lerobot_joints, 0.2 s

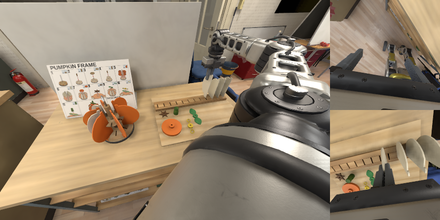R joints 83 89 -83 58 -90 89 4, 308 -688 175, 0 -1 -100, -57 -82 1, 3. L joints 110 71 -80 135 -65 105 -113, 280 250 302, 0 0 -100, 0 -100 0, 110. Torso joints 453. Base. Head -48 45. Camera 94 -60 508, 47 -52 -71, -74 -67 0
{"right_j1.pos": 82.9, "right_j2.pos": 89.5, "right_j3.pos": -83.4, "right_j4.pos": 58.2, "right_j5.pos": -90.2, "right_j6.pos": 89.4, "right_j7.pos": 3.9, "right_grip.pos": 3, "left_j1.pos": 109.5, "left_j2.pos": 71.1, "left_j3.pos": -80.3, "left_j4.pos": 134.6, "left_j5.pos": -65.0, "left_j6.pos": 105.0, "left_j7.pos": -112.6, "left_grip.pos": 100, "t1.pos": 452.9, "forward.pos": 0.0, "left.pos": 0.0, "turn_left.pos": 0.0, "pan.pos": -47.9, "tilt.pos": 45.1}

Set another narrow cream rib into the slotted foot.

{"right_j1.pos": 85.2, "right_j2.pos": 88.1, "right_j3.pos": -80.0, "right_j4.pos": 65.7, "right_j5.pos": -92.6, "right_j6.pos": 94.7, "right_j7.pos": 12.6, "right_grip.pos": 0, "left_j1.pos": 109.5, "left_j2.pos": 71.1, "left_j3.pos": -80.3, "left_j4.pos": 134.6, "left_j5.pos": -65.1, "left_j6.pos": 105.0, "left_j7.pos": -112.7, "left_grip.pos": 100, "t1.pos": 452.9, "forward.pos": 0.0, "left.pos": 0.0, "turn_left.pos": 0.0, "pan.pos": -47.8, "tilt.pos": 45.1}
